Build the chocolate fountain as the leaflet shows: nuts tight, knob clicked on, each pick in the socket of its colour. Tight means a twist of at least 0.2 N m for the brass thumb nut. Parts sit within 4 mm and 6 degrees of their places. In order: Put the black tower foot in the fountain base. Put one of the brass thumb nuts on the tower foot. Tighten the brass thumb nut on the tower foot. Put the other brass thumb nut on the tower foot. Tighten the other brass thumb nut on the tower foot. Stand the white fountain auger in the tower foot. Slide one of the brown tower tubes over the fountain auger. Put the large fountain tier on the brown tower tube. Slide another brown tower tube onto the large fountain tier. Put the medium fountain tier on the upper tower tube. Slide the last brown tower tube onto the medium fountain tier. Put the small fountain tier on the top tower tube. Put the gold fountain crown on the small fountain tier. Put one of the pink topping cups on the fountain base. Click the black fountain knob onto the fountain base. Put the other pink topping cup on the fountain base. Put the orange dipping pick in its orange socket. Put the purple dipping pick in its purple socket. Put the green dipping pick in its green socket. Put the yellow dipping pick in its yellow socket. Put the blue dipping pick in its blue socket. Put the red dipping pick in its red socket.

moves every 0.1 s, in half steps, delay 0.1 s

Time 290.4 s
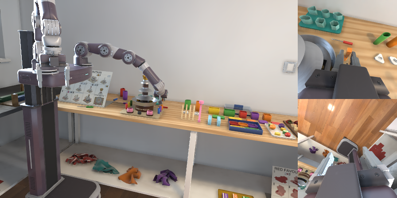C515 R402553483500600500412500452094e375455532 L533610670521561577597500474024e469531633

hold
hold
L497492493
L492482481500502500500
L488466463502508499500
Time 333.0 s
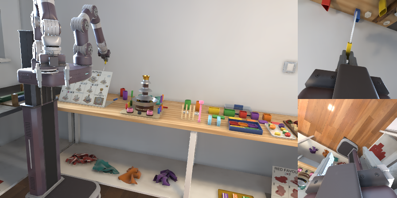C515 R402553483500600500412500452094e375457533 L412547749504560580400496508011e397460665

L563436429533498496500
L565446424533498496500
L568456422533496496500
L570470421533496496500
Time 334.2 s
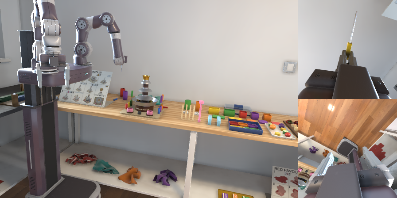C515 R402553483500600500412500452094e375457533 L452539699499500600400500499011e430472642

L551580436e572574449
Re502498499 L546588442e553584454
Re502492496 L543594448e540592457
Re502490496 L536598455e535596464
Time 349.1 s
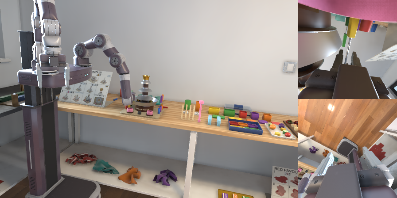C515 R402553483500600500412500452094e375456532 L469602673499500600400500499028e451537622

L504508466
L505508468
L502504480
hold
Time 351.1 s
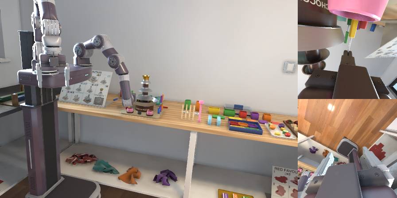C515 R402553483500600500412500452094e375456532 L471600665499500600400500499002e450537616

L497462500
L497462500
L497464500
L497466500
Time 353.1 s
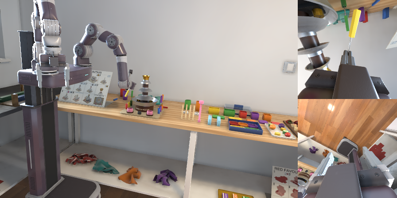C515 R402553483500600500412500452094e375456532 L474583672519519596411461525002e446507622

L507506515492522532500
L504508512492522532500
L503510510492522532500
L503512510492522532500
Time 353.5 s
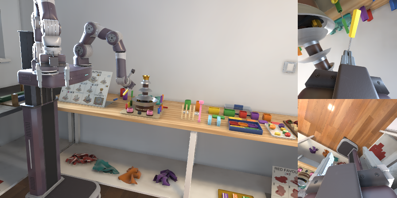C515 R402553483500600500412500452094e375456532 L475585675529530591428444541002e445501626

L502514509494524531500
L501514507493524529500
L498516507493524529500
L497516505494524531500
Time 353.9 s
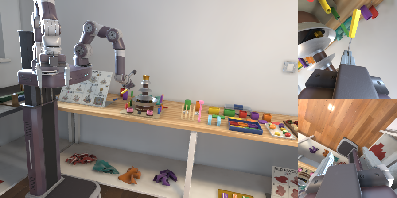C515 R402553483500600500412500452094e375456532 L476588677536541584450432555002e444497630

L497516503495526529500
L496516501495526529500
L493518501495526529500
L492518499495526529500
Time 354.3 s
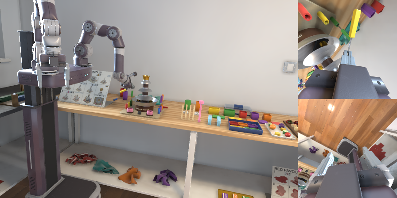C515 R402553483500600500412500452094e375456532 L475592677540552575478426564002e443494634

L490520498494526528500
L489520496494528528500
L487520497494528528500
L486520496496528527500
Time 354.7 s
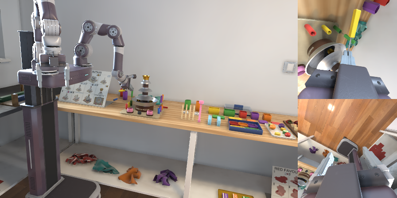C515 R402553483500600500412500452094e375456532 L474596677542562566503426567002e443492639

L485520494496528527500
L481522492496528527500
L481522492496528527500
L480522491496530527500
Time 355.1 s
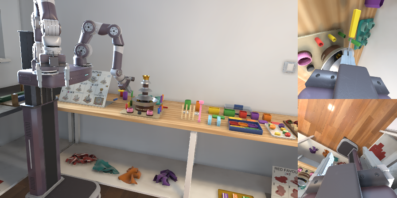C515 R402553483500600500412500452094e375456532 L471600675541572556530431566002e442490643

L477520490494530525500
L477520490494530525500
L475522492494530525500
L474522490493530523500
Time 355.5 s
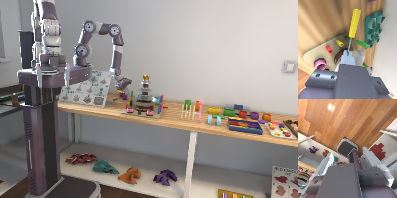C515 R402553483500600500412500452094e375456532 L466606673537582544559443557002e442489647

L473522489493532523500
L473520489493532523500
L471520490493532523500
L470520488494532521500
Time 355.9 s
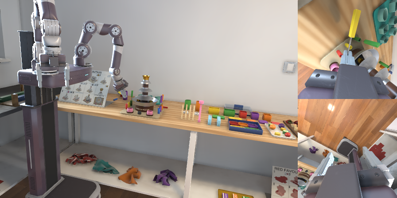C515 R402553483500600500412500452094e375456532 L461610671531590532580457543002e442490652

L470520488494532521500
L467520488492532522500
L467520488492532522500
L468520490492532519500
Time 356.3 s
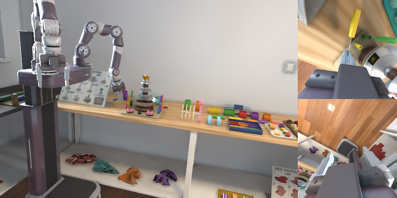C515 R402553483500600500412500452094e375456532 L454615668522595521593473524002e442491656

L468522490491534518500
L467522488489534519500
L466522489489532519500
L467520491491534518500
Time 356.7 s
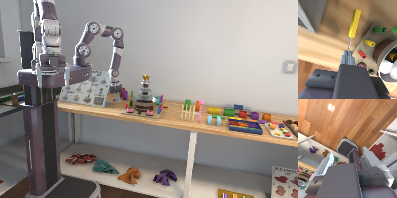C515 R402553483500600500412500452094e375456532 L449619666514598511599485504002e443494661

L468522492491534518500
L472524494490532516500
L475526494490528513500
L485522497495516507500
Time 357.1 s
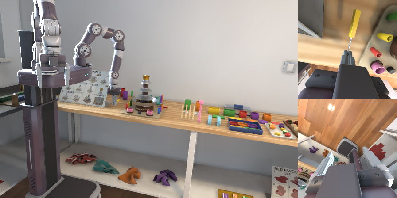C515 R402553483500600500412500452094e375456532 L442625664502600501597498478002e444498665

L493514498500506503500
L499506498
hold
hold
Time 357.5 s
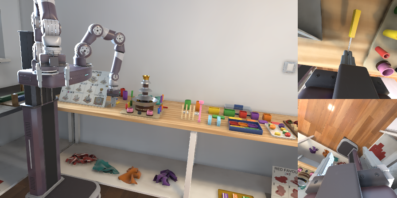C515 R402553483500600500412500452094e375456532 L440628664500600500596500473002e445502667

hold
L498502501
L498506501
L498510501
L500510500
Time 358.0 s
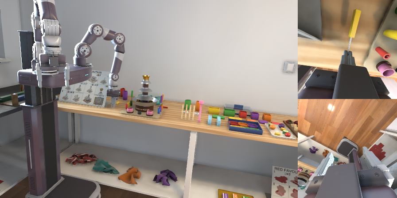C515 R402553483500600500412500452094e375456532 L440629664500600500596500473002e445502667

L500510500
L499510498
L498510501
L498510501
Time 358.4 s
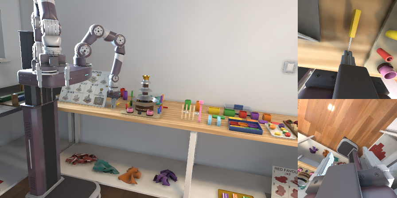C515 R402553483500600500412500452094e375456532 L440631664500600500596500473002e446505667

L498510501
L499510498
L499506498
hold
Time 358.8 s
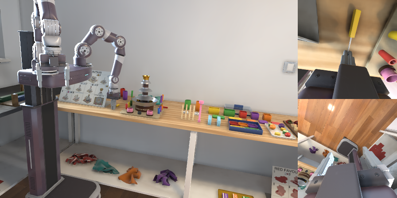C515 R402553483500600500412500452094e375456532 L440633664500600500596500473002e447507667

hold
L498500501500500500524
hold
hold
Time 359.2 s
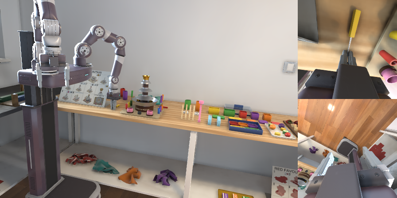C515 R402553483500600500412500452094e375456532 L440634664500600500596500473023e447508667

L500498500
hold
hold
L499488498
L498474501
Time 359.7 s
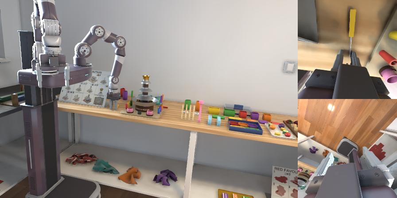C515 R402553483500600500412500452094e375456532 L440634664500600500596500473026e447508667

L498456504498500501500
L498448507498498504500
L501456520496496508500
L502472534492496512504
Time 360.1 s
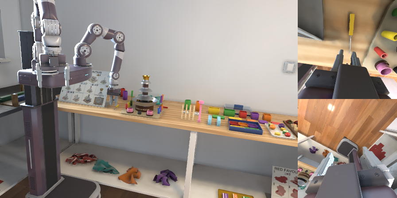C515 R402553483500600500412500452094e375456532 L440626665499600500596501473026e445500667

Re500502500 L505486542490494513500e516488554
L509496539490494510500
L509500534491494505500
L510500528493494503500
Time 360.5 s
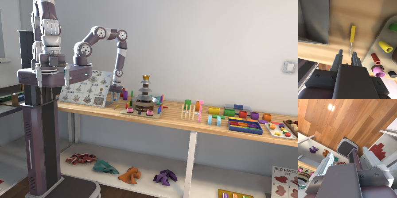C515 R402553483500600500412500452094e375456532 L441623673490599492597508477030e448496677

L508500517
hold
hold
L501496502
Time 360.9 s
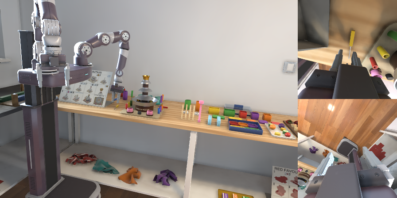C515 R402553483500600500412500452094e375457533 L442623676489599490597508479030e452497685

hold
hold
hold
hold
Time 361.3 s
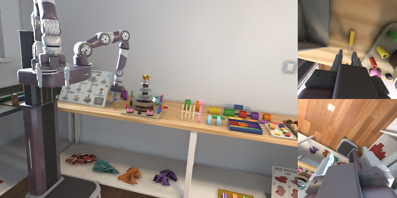C515 R402553483500600500412500452094e375457532 L442623676489599490597508479030e451497685

L500498497
hold
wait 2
L497494505
L498488510501500502500
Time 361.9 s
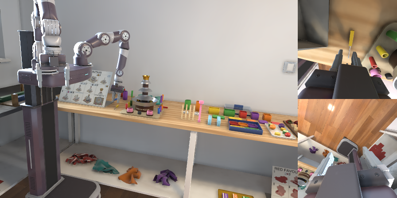C515 R402553483500600500412500452094e375457533 L443623675490599490597508479030e452497684

L497486513503500503500
L500482516503500503500
L503472523505498503500
L507460531507498505500
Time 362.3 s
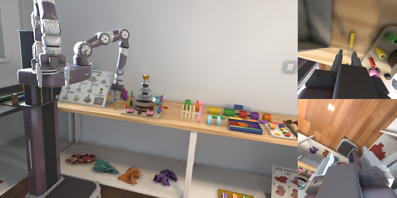C515 R402553483500600500412500452094e375457533 L442620678488599491597510479030e450494685

L509456534505496509500
L510460531500492510500
L506470523490490510500
L503478516479488509500
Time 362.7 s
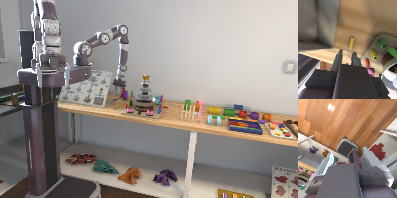C515 R402553483500600500412500452094e375457533 L444612685483598494597516483030e447487684

L502492509471486505500
L501506504467488501500
L501520507467490494500
L502532512467492485500
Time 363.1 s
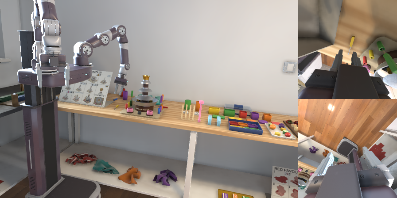C515 R402553483500600500412500452094e375457532 L445610687480595477598518488030e443489691

L503538516473496483500
L500540516479498484500
L497538513484500487500
L495536507490500490500
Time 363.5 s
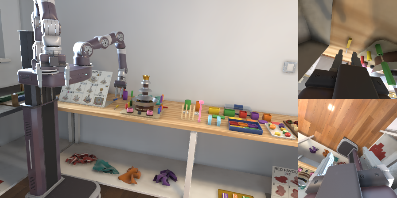C515 R402553483500600500412500452094e375457532 L446616690490589456599507490030e438500702

L496528501495500494500
L496520495
L498508494
hold
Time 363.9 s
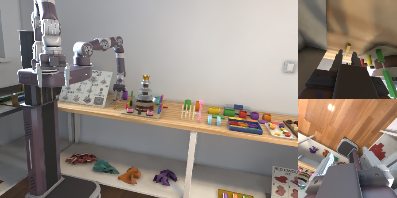C515 R402553483500600500412500452094e375457532 L445624691495586450599500490030e436508706

L499498498
hold
hold
L501506494500502500500
L501516489500504500500
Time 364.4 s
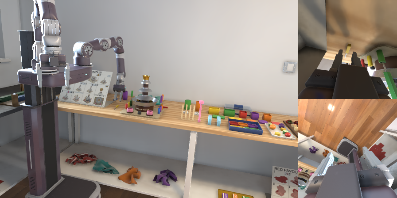C515 R402553483500600500412500452094e375457533 L445624691495586450599500490030e436508706

L502526483501504502500
L501530482501504502500
L499526483
L498518488
